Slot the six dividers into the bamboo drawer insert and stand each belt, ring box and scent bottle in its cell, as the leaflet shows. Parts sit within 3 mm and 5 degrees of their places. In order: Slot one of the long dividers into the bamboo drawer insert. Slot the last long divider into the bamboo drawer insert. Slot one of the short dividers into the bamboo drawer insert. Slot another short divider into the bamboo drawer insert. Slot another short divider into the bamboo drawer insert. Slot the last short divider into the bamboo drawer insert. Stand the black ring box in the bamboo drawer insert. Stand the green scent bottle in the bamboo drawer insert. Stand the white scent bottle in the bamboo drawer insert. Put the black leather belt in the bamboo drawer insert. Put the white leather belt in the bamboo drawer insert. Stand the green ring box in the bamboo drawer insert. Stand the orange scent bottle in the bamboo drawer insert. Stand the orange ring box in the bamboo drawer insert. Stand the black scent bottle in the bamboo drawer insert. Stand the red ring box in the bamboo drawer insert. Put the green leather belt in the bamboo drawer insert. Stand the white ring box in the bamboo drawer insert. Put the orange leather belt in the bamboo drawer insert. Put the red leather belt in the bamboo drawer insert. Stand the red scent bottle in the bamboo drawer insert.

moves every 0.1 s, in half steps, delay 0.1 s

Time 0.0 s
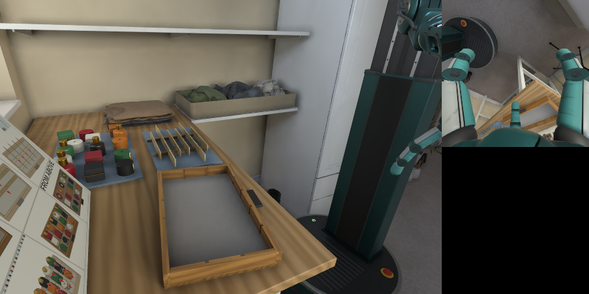C525 R608560349500600500415500447148t500416653i573542653m427542653e610489402

hold
R487502505500504500500t500506500i495497500m505497500
R468504512500512500500t500512500i490494500m510494500
R448508522498522501500t500511500i490494500m510494500
R434510529499528503500t500508500i491495500m509495500
R424514539499532503500t500506500i491495500m509495500
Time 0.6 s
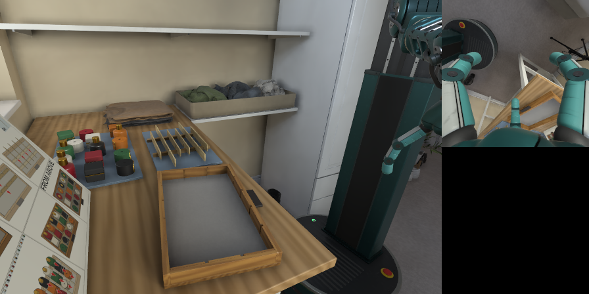C525 R601562352499600500410499456127t500428653i562536653m438536653e608491405

R417514545499534503500t500505500i491495500m509495500
R418514551501536502500t500506500i491495500m509495500
R420512555501538502500t500507500i491495500m509495500
R425510559499538503500t500508500i490494500m510494500
R429510564499536503500t500508500i490494500m510494500
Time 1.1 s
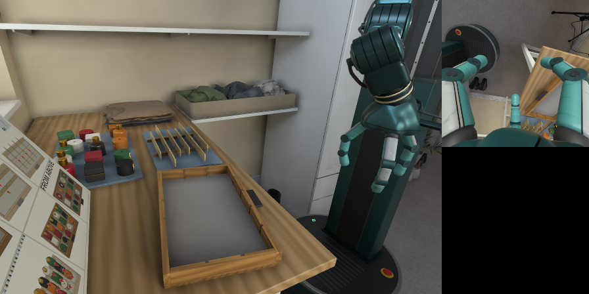C525 R579565365498600500401498488099t500438653i549528653m452528653e600496416

R434510568499536503500t500508500i490494500m510494500
R439510570501538502500t500508500i490494500m510494500
R445508571501538502500t500508500i489494500m511494500
R449508571501538502500t500510500i489494500m511494500
R455508575501538502500t500512500i489494500m511493500
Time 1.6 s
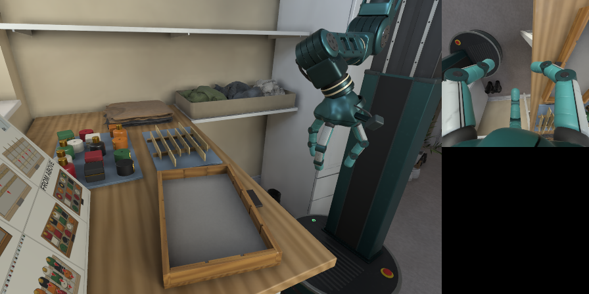C525 R563567384497600501402497522066t500451653i533519653m467519653e596502430

R459506577501538502500t500512500i489493500m511493500
R463504577501536502500t500513499i488493499m512493499
R468502577501536502500t500513499i494497499m506497499
R475502578500538500500t500513500i495497500m505497500
R480502578500538500500t500512500
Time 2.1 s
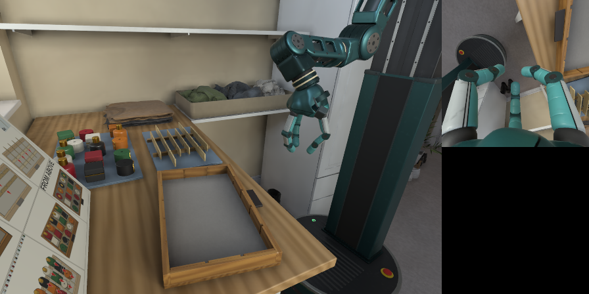C525 R553569406497600502418497557028t500474652i518510652m482510652e599507445

R484502578501536502500t500503498i493496497m507496497
R488500578501536502500t500513493i480488488m520488488
R494498575500538500500t500503499i496498498m504498498
R497498573500538500500t500511496i490494494m510494494
R502498573500538500500t500517492i481489486m519489486
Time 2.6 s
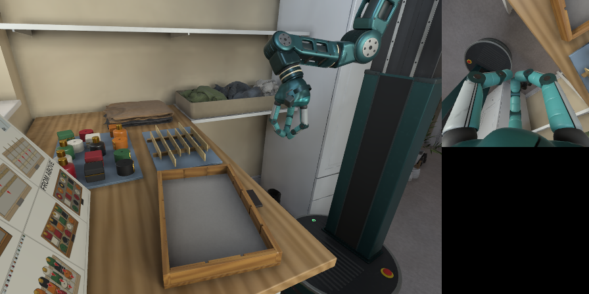C525 R551568425497600502439497579005t500485649i508504648m493504648e604509452

R506496573500538500500t500495504i509505505m491505505
R511496569500536500500
R514494567500536500500t500491505
R518494565500538500500t500497501
R520492561500538500500
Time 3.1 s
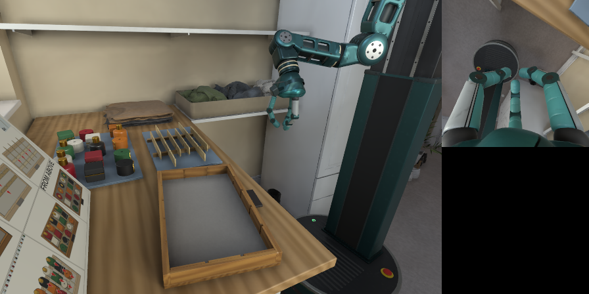C525 R554567445498600501472498596019t500482653i515509653m485509653e616511459

R523492558499538498500
R527490556499536498500
R527490549499534498500
R526490543500532500500
R522492534500528500500
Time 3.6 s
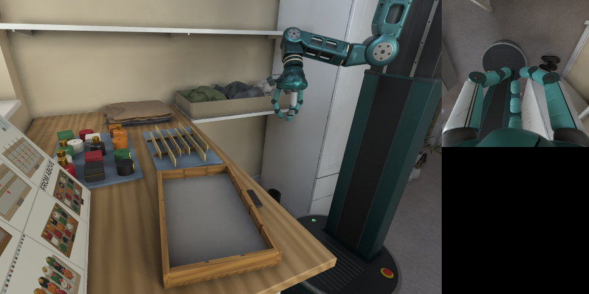C525 R561564459499600500505500600020t500482652i516509653m484509653e625512458

R520494526500522500500
R513496516502512499500
hold
hold
R499500498500500500500
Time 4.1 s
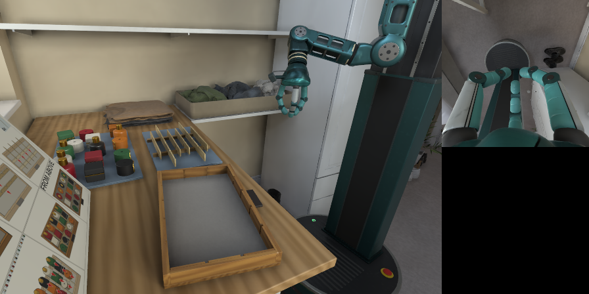C525 R564563462500600500515500599020t500482652i516509653m484509653e628512457

B501500497
B505500490
R500500500 B510500480
B515500469
R496502500 B520499459
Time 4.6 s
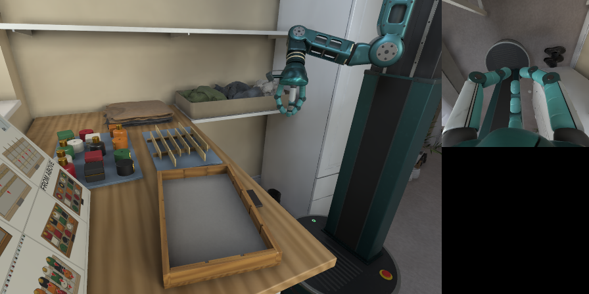C525 R562563464499600500519500598020t500482652i516509653m484509653e626512457

B524499450
B528499443
B532498436
B535498429
R498500501 B537497425
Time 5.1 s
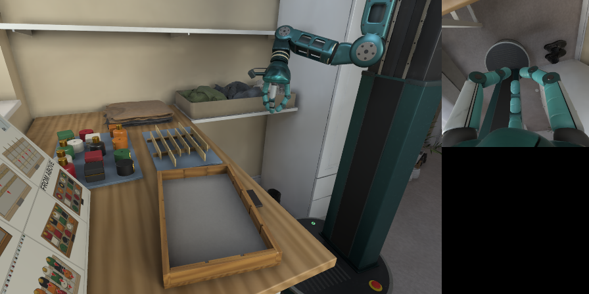C525 R549563474500600500538500592020t500482652i516509653m484509653e612512454

B539497421
B540497419
B541497418
R501500502 B541497417
B540497419
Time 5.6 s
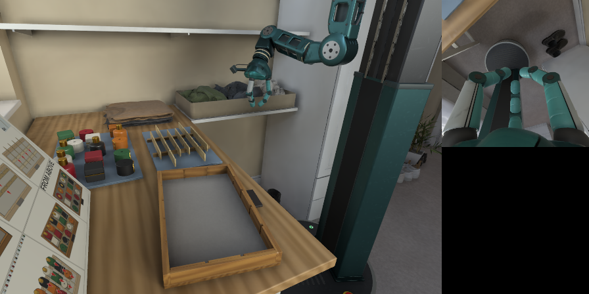C525 R536563493500600500564500577020t500482652i516509653m484509653e591512455

B539497421
B537497425
B535497431
B531498438
B528498445
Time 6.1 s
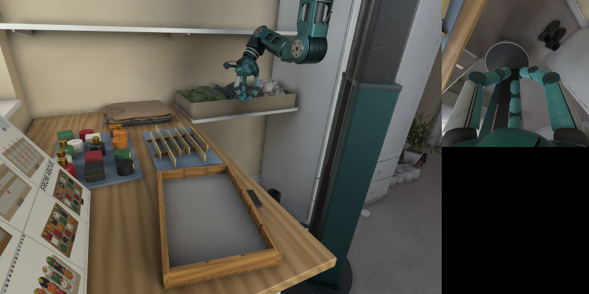C525 R528564515500600500584500555020t500482652i516509653m484509653e567512464

B524498452
B520499461
B514499472
R501500497 B510499481
B505499489
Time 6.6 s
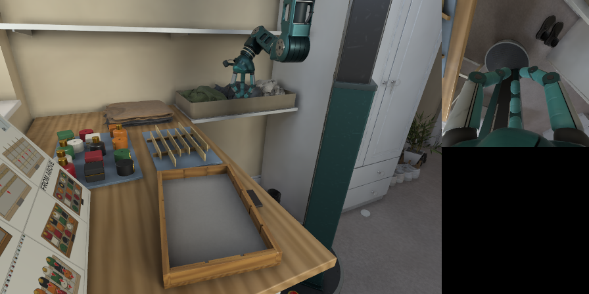C525 R527564525500600500590500544020t500482652i516509653m484509653e560512469

R501498497 B503499500
B506499511
B513500524
B521500536
B527500548
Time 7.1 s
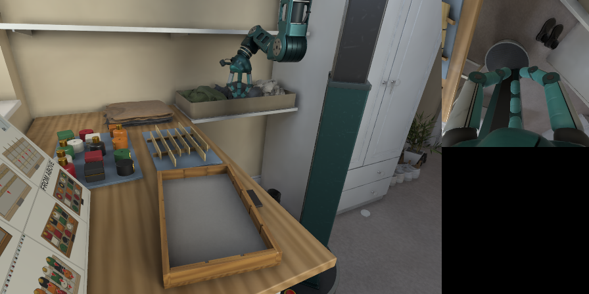C525 R520563525499600500588500548020t500482652i516509653m484509653e554512470

R492502502 B532501558
B536502569
B541503575
R501500497 B544503580
B546504583
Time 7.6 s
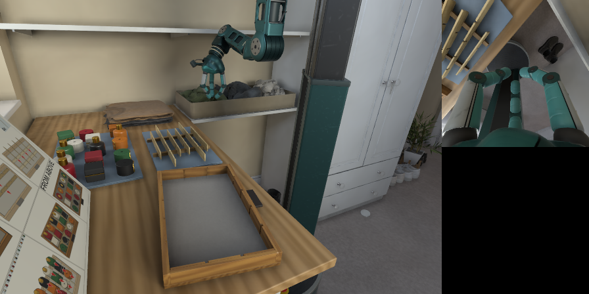C525 R488563516500600500575500567020t500482652i516509653m484509653e534512471

B548504586
B548504586
B548504584
B546504581
B544504576
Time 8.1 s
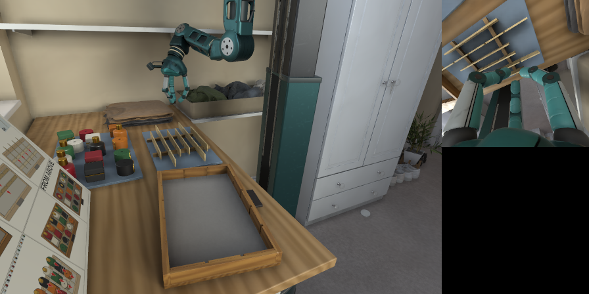C525 R455564496500600500554500584020t500482652i516509653m484509653e515512467

B539504569
B535503560
B530503550
B525502540
B519502529
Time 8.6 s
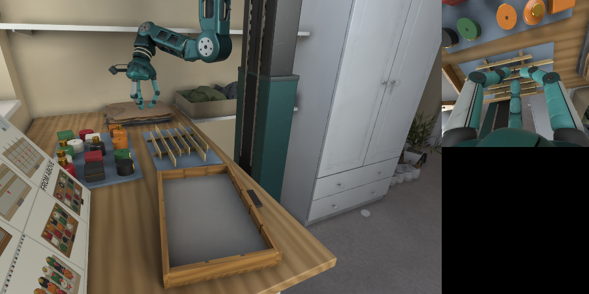C525 R431564472500600500532500595020t500482652i516509653m484509653e495512456

B512501518
hold
hold
hold
hold
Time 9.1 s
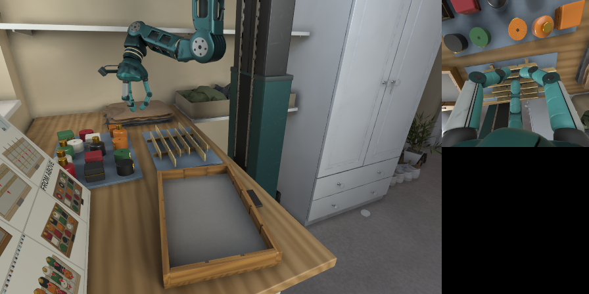C525 R429564468500600500529500596020t500482652i516509653m484509653e492512454

hold
R497500499
hold
hold
hold
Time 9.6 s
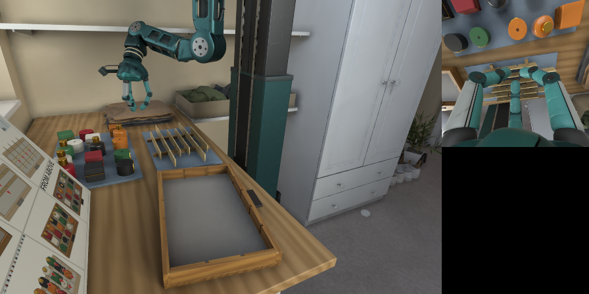C525 R429563468500600500529500596020t500482652i516509653m484509653e492512455

R505488502500502500500 B500500500
R510482502500506500500
R522492504500514500500
R536506508500522500500
R549518513500528500500
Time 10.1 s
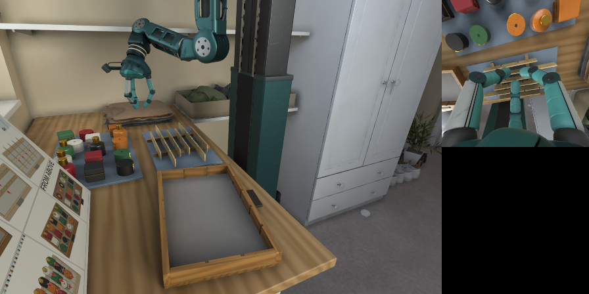C525 R433562469500600500538500593020t500482652i516509653m484509653e496512452

R557522515500532500500
R562526515500534500500
R562528515502534499500
R562530515502534499500
R560532516502534499500
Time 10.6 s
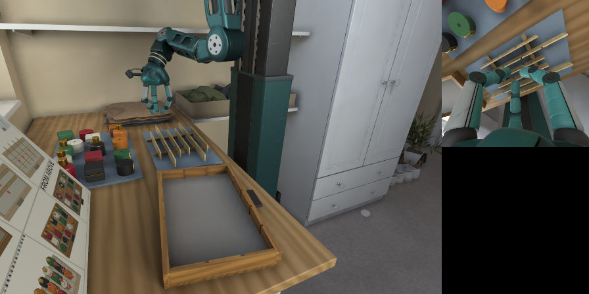C525 R448568473500600500561500579020t500482652i516509653m484509653e505510442

R563536517502536499500
R563538517502534499500
R565538516502534499500
R564536519502532499500
R560534516500530500500
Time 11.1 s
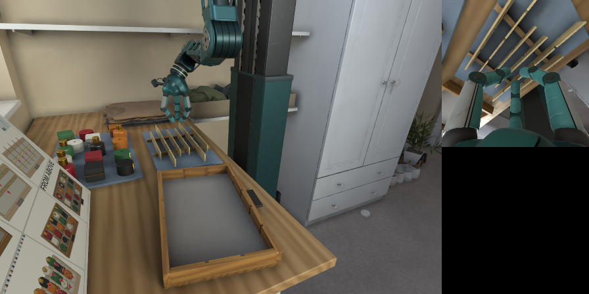C525 R464577477499600500583500556020t500482652i516509653m484509653e502506427

R554532513499526498500
R544526511501518497500
R535518511501512497500
R519510506501508497500
hold
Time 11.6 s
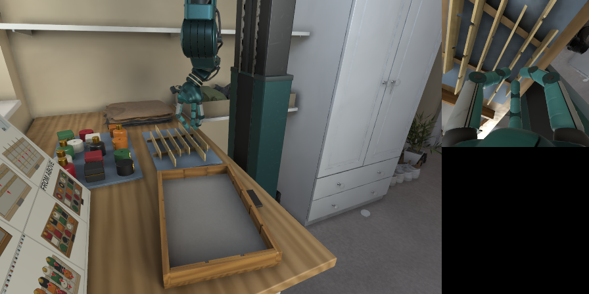C525 R476584480500600500592500539020t500482652i516509653m484509653e488506424

R502500499
hold
hold
R497516499
R496532500
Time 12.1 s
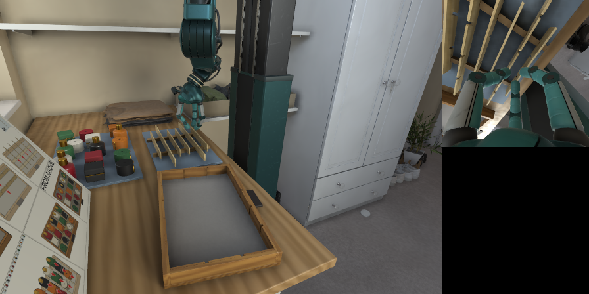C525 R476585480500600500592500539020t500482652i516509653m484509653e488506424

R496542500
R496544500
R497536499
R500524500
R500514500
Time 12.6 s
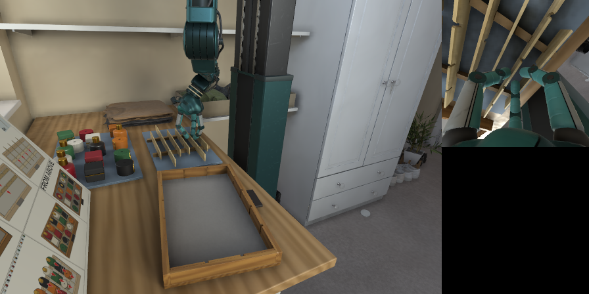C525 R475595480500600500592500539020t500482652i516509653m484509653e489507428

hold
hold
Rt500502500i497498500m503498500
Rt500505500i495497500m505497500
hold
Rt500505500i495497499m505497499
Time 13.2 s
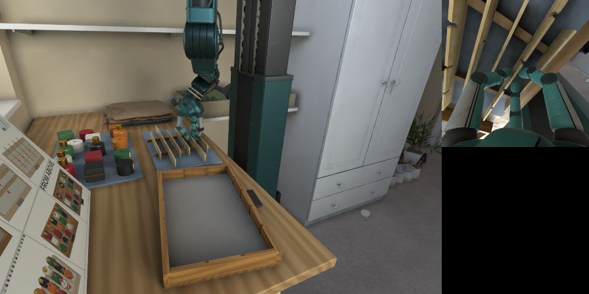C525 R475596480500600500592499539013t500485652i513507653m488507653e489507428

Rt500505500i495497500m505497500
Rt500499500i495497500m505497500
Ri495497500m505497500
Rt500505498i496497497m505497497
Rt500513495i489494492m511494492
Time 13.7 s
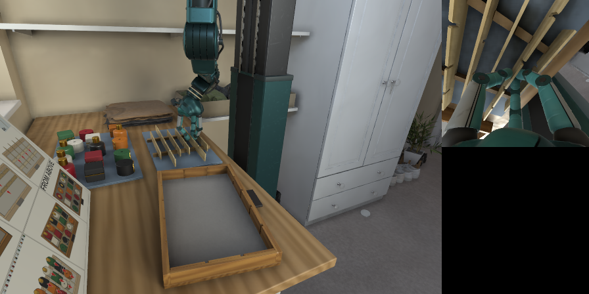C525 R475596480500600500592500539004t500485653i507504653m493504654e489507428

Rt500518492i482490487m518490487
R500496500t500518491i481489486m519489486
R501482502t500518490m519489486
R500468500500498500500
R497458495500492500500
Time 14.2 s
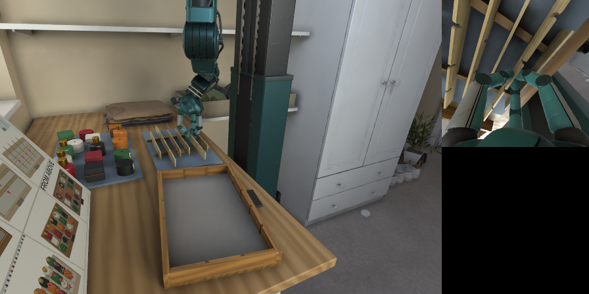C525 R475594480500600501592499539000t500488653i506503652m494503652e489507428

R490458489500486500500
R484466486500476500500
R478476480498468501500
R475482477498464501500
R475482477500462500500
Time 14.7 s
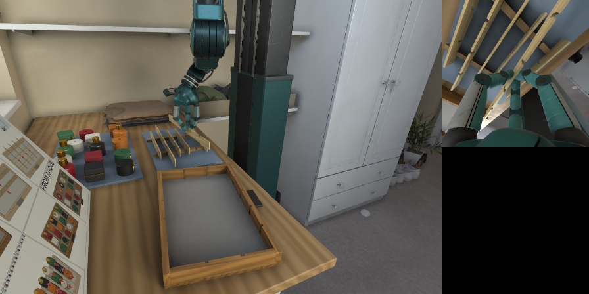C525 R471584476500600500580500559000t500488653i506503652m494503652e495506424

R475482477500462500500
R475482477500462500500
R473482478499462503500
R471480474499462503500
R470480473498464501500
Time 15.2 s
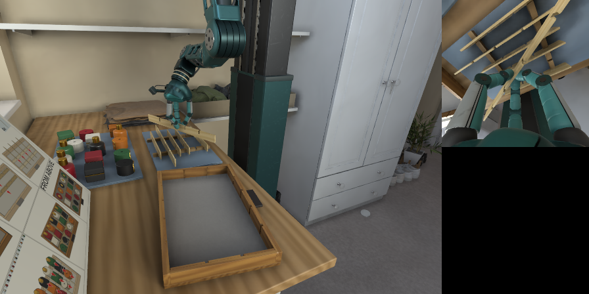C525 R465580470500600501558500582000t500488653i506503652m494503652e504506427

R467480472500464500500
R467478470500462500500
R465478466498462501500
R465476462498462501500
R466478457498462501500
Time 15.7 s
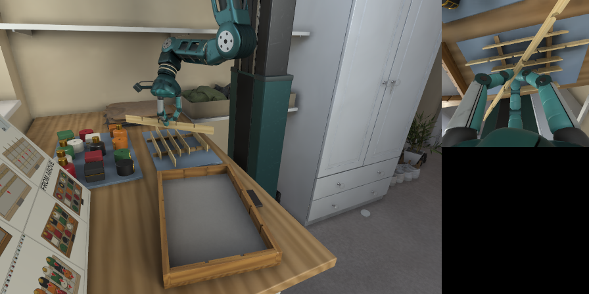C525 R456574462500600501527499596000t500488653i506503652m494503652e512507437

R469480453498462501500
R472482449498464501500
R479486446500464500500
R486490442500462500500
R494494440497462499500
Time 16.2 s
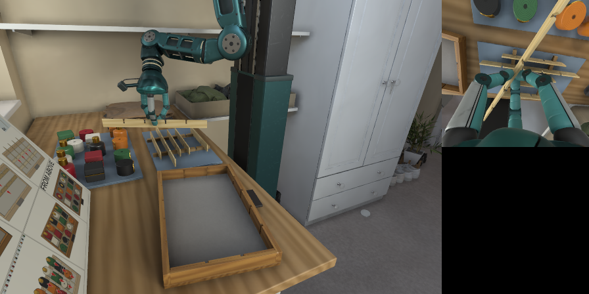C525 R449570449500600501493499600000t500488653i506503652m494503652e512509449

R498500440497464499500
R507504440497464499500
R513506442498462501500
R518510443498462501500
R521512444498462501500
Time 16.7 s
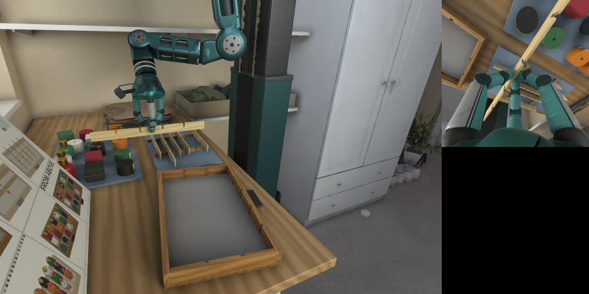C525 R450570433499600501459499591000t500488653i506503652m494503652e508510457

R525514444497462499500
R528516445499464498500
R530518444499464498500
R532518445497462499500
R535516446497462499500
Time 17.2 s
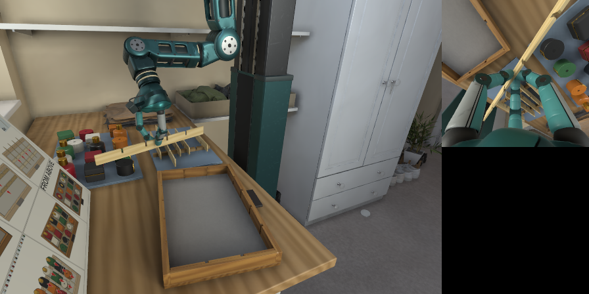C525 R457575419500600501431499572000t500488653i506503652m494503652e503511462

R538514447498462501500
R541514445500462500500
R544516446499464498500
R547516447499464498500
R549514447499462498500
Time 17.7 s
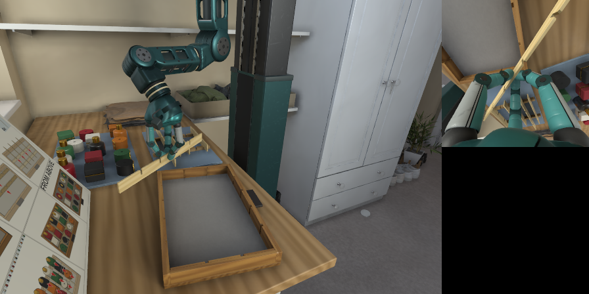C525 R467579404499600501411499545000t500488653i506503652m494503652e495512461

R552512448499462498500
R556512451499462498500
R558510452497464499500
R561508453499464498500
R564508454499462498500
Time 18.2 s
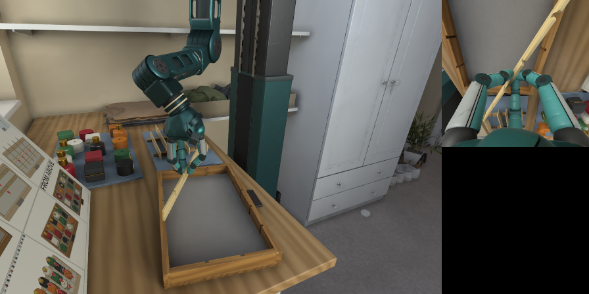C525 R483582389499600500400499509000t500488653i506503652m494503652e489512452

R567510454499462498500
R563510456499468498500
R559508461499472498500
R547508469499478498500
R534510478499486498500
